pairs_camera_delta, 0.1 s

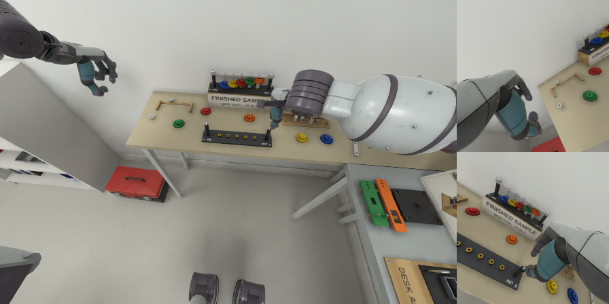R 166 -118 626, -1 50 87, 10 -86 49, 13, tips 21 35 153, 23 82 155, 9 56 91. L -408 -223 583, -1 53 85, -10 84 -53, 18, tips 24 -31 133, 26 -85 136, 9 -54 93. Base. Camera 577, 0 -54 -84

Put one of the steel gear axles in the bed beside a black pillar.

R: position x=+28 y=-38 z=+11 rotation rx=+0.0 ry=+0.2 rz=+2.6 grip=-1 thumb thumb_x=+0 thumb_y=+0 thumb_z=+0 index index_x=+0 index_y=+0 index_z=+0 middle middle_x=+0 middle_y=+0 middle_z=+1 | L: position x=+0 y=+0 z=+1 grip=+1 thumb thumb_x=+0 thumb_y=-1 thumb_z=-1 index index_x=+0 index_y=+0 index_z=+0 middle middle_x=-1 middle_y=+0 middle_z=+0 | base forward=+0 left=+0 turn_left=+0.0
